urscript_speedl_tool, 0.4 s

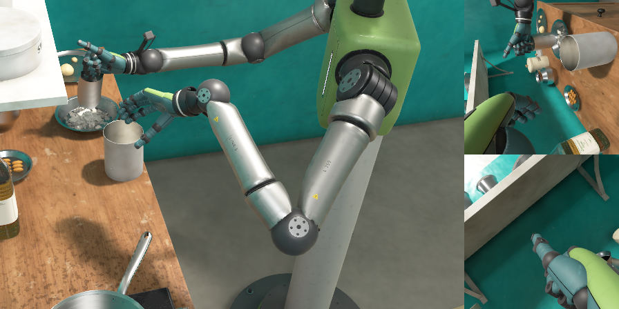R -311 936 1428, -37 3 -93, -89 -28 35, 0, tips 66 95 80, 22 40 60, 5 38 54, -12 39 47, -28 41 59. L -142 886 1131, -73 60 -32, 36 -7 -93, 91, tips 15 6 124, 21 -100 125, 4 -99 125, -12 -99 122, -27 -97 106. Camera 1179, 6 64 77, 100 -9 0

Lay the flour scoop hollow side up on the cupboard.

speedl(in_tool([-0.049, -0.175, 0.040, 0.48, -0.47, -0.97]), a=5) # right
rq_move(255) # right
set_thumb([0.000, 0.000, 0.000]) # right
set_index([0.000, 0.000, 0.000]) # right
set_middle([0.000, 0.000, 0.000]) # right
set_ring([0.000, 0.000, 0.000]) # right
set_little([0.000, 0.000, 0.000]) # right
speedl(in_tool([0.000, 0.000, 0.000, 0.00, 0.00, 0.00]), a=5) # left
rq_move(14) # left
set_thumb([0.000, 0.000, 0.000]) # left
set_index([0.000, 0.000, 0.000]) # left
set_middle([0.000, 0.000, 0.000]) # left
set_ring([0.000, 0.000, 0.000]) # left
set_little([0.000, 0.000, 0.000]) # left
